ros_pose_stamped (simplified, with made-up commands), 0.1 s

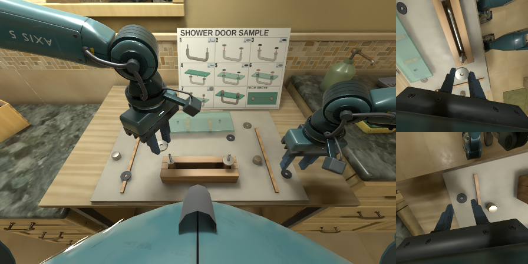R 337 -261 64, 0 0 -100, -1 100 0, 42. L 349 89 144, 0 0 -100, -86 50 0, 30. Base. Head 0 48. Camera 108 0 451, 67 0 -74, 0 -100 0
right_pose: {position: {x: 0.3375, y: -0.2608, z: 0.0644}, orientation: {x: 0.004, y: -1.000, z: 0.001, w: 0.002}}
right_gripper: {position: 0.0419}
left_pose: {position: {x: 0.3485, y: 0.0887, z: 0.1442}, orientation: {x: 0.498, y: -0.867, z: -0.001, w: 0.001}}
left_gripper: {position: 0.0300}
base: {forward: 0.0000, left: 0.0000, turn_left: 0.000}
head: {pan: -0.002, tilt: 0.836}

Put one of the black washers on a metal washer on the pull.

right_pose: {position: {x: 0.3365, y: -0.2608, z: 0.0554}, orientation: {x: 0.004, y: -1.000, z: 0.001, w: 0.002}}
left_pose: {position: {x: 0.3445, y: 0.0807, z: 0.1352}, orientation: {x: 0.498, y: -0.867, z: -0.001, w: 0.001}}
left_gripper: {position: 0.0256}
base: {forward: -0.0002, left: 0.0000, turn_left: 0.000}
